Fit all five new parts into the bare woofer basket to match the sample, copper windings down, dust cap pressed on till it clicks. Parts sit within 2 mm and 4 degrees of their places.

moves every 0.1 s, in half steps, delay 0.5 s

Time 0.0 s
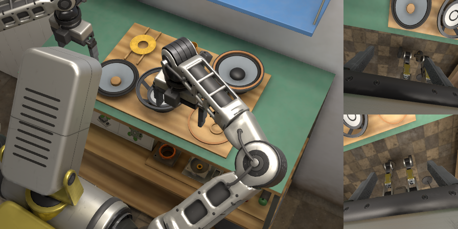C556 R506747415500600500584500445110e543702354 L435759477500600499584500445110e368715453

hold
B501500496
B505500486
B510500472
R503502500 B515499458
L506500501 B519499447
L504500499 B522499439
R502500499 B524499432
B525498428
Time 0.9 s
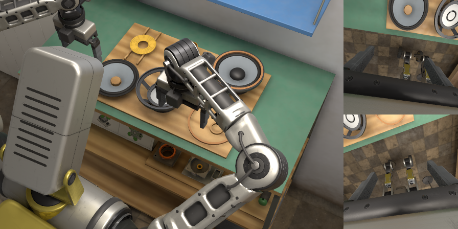C556 R510747413500600500581500441110e544702351 L442759478500600499581500442110e374715458

L502500499 B526498427
B525498430
B523499435
B520499443
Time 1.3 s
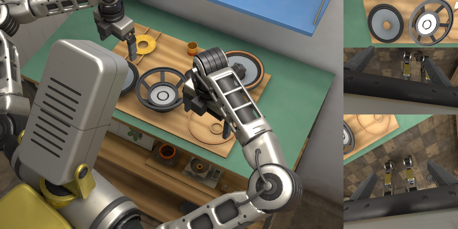C556 R527748405500600500569500427110e549702337 L472759482500600499569500428110e402715474

B516499452
B512499464
B508500478
L497500502 B503500491
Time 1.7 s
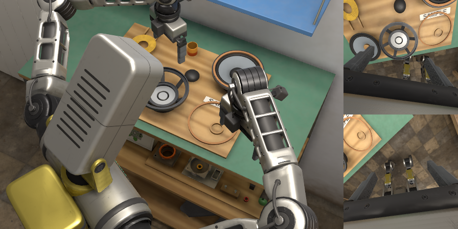C556 R545748392500600500552500414110e551702320 L508759478499600499552500415110e437715486

R498500504 L495500504
hold
hold
hold
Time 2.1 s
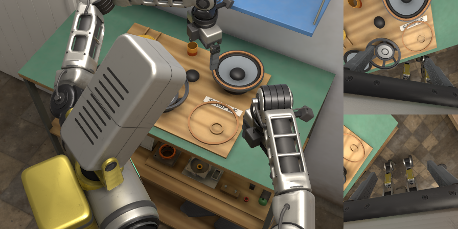C556 R553748383500600500541500409110e551702311 L526759473499600500542500409110e456715489

hold
hold
R500504500 L500504500
R500516500e500516500 L500516500e500516500
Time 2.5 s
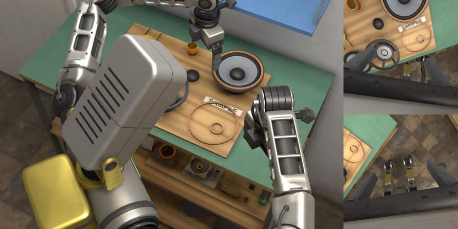C556 R552748383500600500541500409110e551702311 L526759473500600500542500409110e456715489

R500530500e500532500 L500532500e500532500
R500542500e500542500 L500544500e500542500
R500552500e502546499 L500552500e498546501
R500550500e502546499 L500550500e498546501
R500544500e500542500 L500544500e500544500
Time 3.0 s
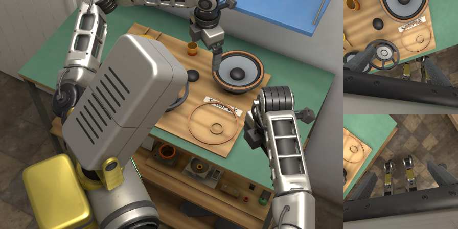C556 R552749383500600500541500409110e551704311 L526761473500600500542500409110e456716489

R500542500e500542500 L500542500e500542500
R500542500e500542500 L500542500e500542500
R500540500e500542500 L500540500e500542500
R500532500e498538501 L500532500e502538499
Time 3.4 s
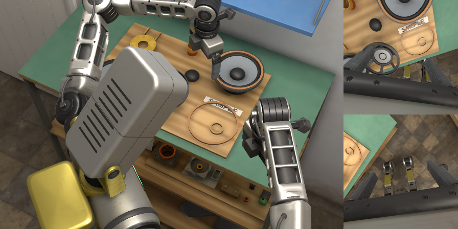C556 R552760383500600500541500409110e551714311 L526771473500600500542500409110e456726490

R500518500e497526500 L500518500e500526497
hold
R500500500
hold
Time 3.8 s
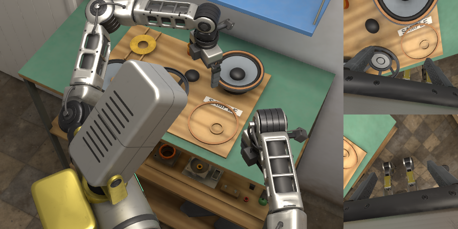C556 R552769383500600500541500409110e551723311 L526781473500600500542500409110e456736490

hold
hold
L485508517500496500460
L467518536500490500460
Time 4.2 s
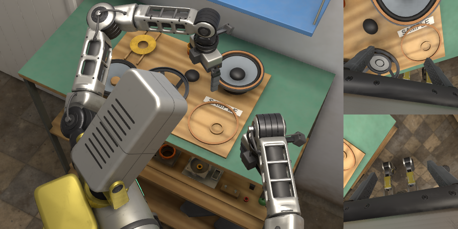C556 R552771383500600500541500409110e551726311 L526783473500600499542500409110e456739489

L450528556500484500460
L438534570500480500460
L432536575500478500460
L432536575500478500463
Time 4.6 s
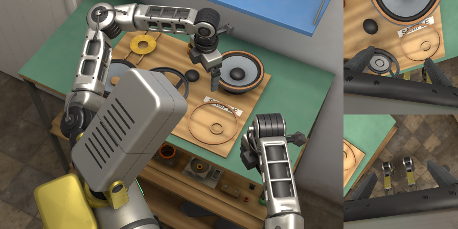C556 R553772383500600500541500409110e551726311 L525783475500600500543500410105e455740490

L433536577501478502500
L434538578501478502500
L434538578500478500500
L435536580500478500500
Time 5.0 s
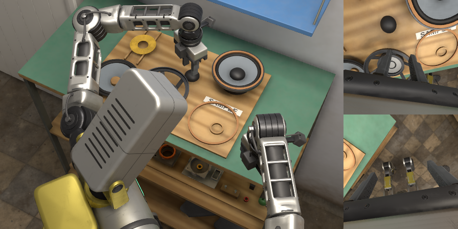C556 R553772383500600500541500409110e551726311 L512790489500600499555499417026e441748493

L438534583501478502500
L441532584501478502500
L441530584502478499500
L444530581502478499500
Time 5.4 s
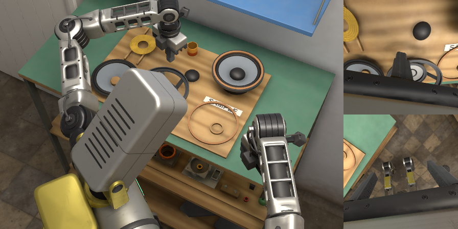C556 R553772383500600500541500409110e551726311 L497799506500600499569499427000e427757493

L453524567501482502500
L467516548501488502500
L484508525
hold
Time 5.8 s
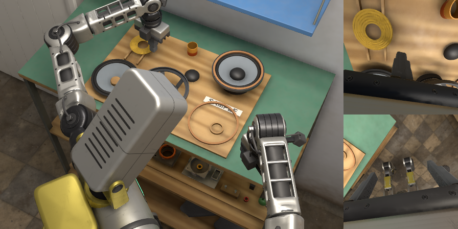C556 R553772383500600500541500409110e551726311 L483806525500600499580499440000e419762492

hold
hold
L504506502
L506514505502498499500
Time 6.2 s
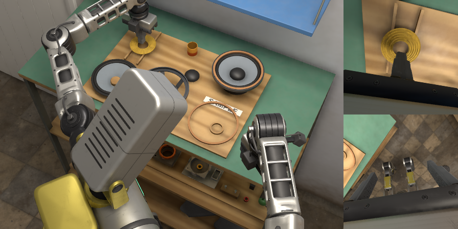C556 R553772383500600500541500409110e551726311 L475810535500600499585500448000e418763492

L506520505
L502520503500500500500
L501518502
L500514500
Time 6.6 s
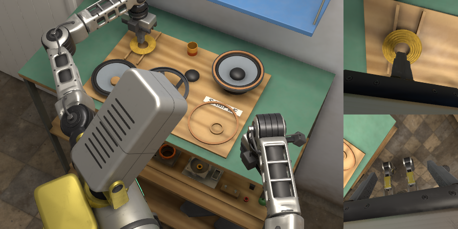C556 R553772383500600500541500409110e551726311 L475811536500600500585500448000e419763492

L500510500
L500508500500500500520
L500504500500502500500
hold
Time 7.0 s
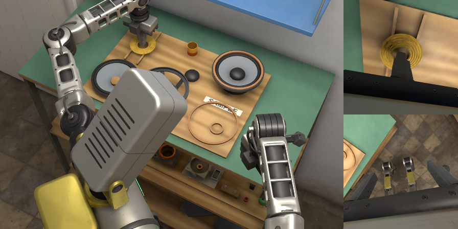C556 R553772383500600500541500409110e551726311 L476815537500600500586500448000e419763492

hold
L500500500500498500500
L500498500
L500492500
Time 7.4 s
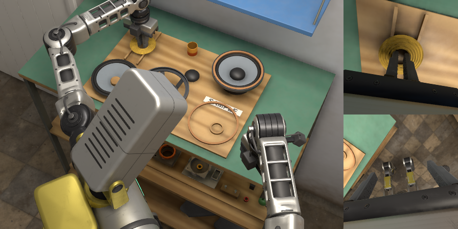C556 R553772383500600500541500409110e551726311 L476816536500600500585500448014e419763492

L500480500
L502470496
L507464482
L510460464
L514458446
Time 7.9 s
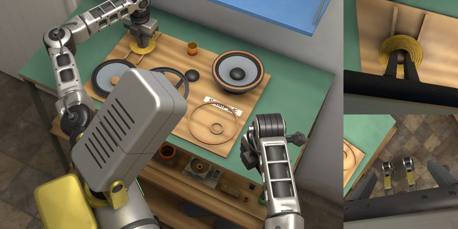C556 R553772383500600500541500409110e551726311 L476816536500600500586500448014e419763492

L519460433
L525462420
L526464409
L528470402
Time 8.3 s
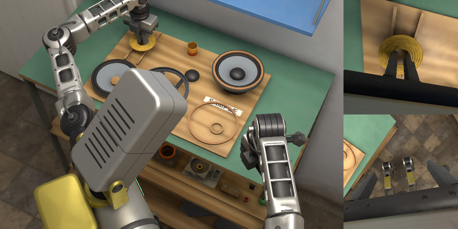C556 R553772383500600500541500409110e551726311 L477809534500600500586500448014e418763492

L529478400
L529488397
L530496398
L528504405
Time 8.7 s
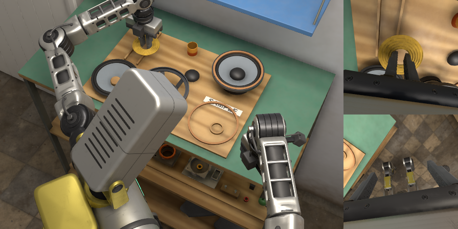C556 R553772383500600500541500409110e551726312 L482800518500600501586500448014e417763491

L524508413
L521510429e521484504
L517510447e518482504
L510506470
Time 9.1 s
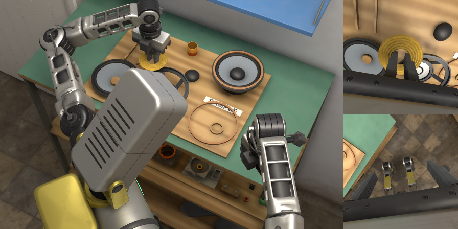C556 R553772383500600500541500409110e551726312 L488796496500600501586501448014e420761492

hold
hold
hold
L500510500
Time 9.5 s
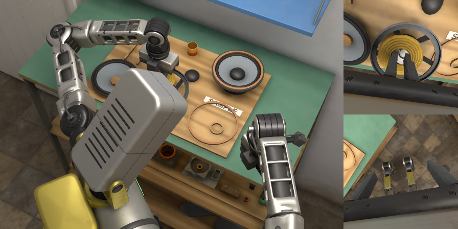C556 R553772383500600500541500409110e551726312 L493798479500600501586501448014e425758493

L497520500499500498500
L497526500
L500526500
L500526500
